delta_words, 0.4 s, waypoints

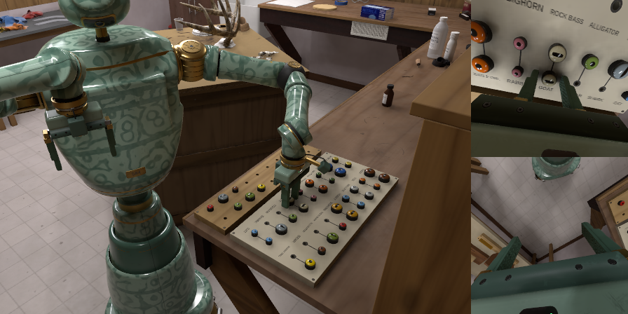R -355 462 733, 0 100 0, 89 0 45, 110. L 136 684 837, -1 100 0, -63 -1 -78, 39. Base. Camera 699, -1 54 84, 100 3 0

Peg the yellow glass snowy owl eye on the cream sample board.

R right 0 L right 1 up 8 near 1 tipaway 0 close 1 B500500499
